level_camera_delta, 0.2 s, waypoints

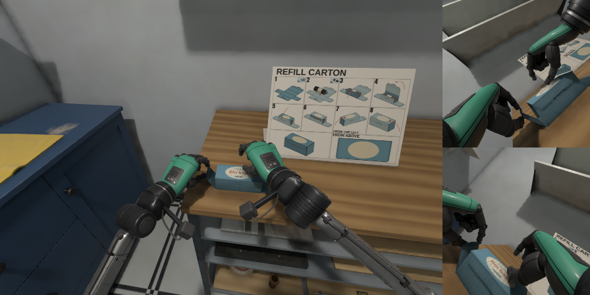R 56 347 392, -26 69 67, -25 -72 64, 14, tips 15 26 125, 15 67 125, 6 43 75, -10 40 66, -21 39 60. L -56 375 384, 38 64 67, -32 77 -55, 7, tips 15 -31 124, 16 -63 125, 6 -44 74, -10 -40 66, -21 -39 60. Base. Camera 427, -1 61 79, 100 2 0

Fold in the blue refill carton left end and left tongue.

R501509501499500499520t499481501i500501500m500500500r500500499l501500499 L506502500500500500501t500500500i500500500m499500500r500500500l501500500
